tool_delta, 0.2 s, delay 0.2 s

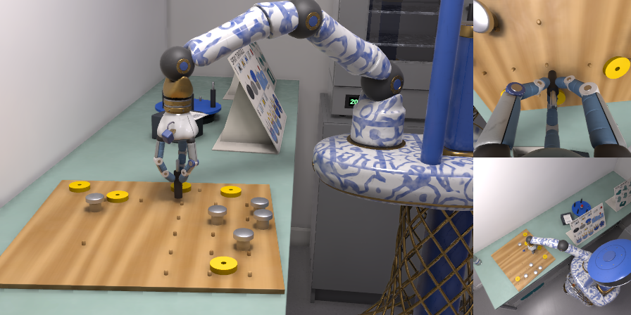R -121 455 1231, 0 100 -1, -79 1 61, 13, tips 0 -13 146, 12 7 146, -14 8 146. Base. Camera 530, 1 32 95, 100 -2 0

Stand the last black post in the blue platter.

R459537462500500500487t500512494i485491491m515491491 B500500500
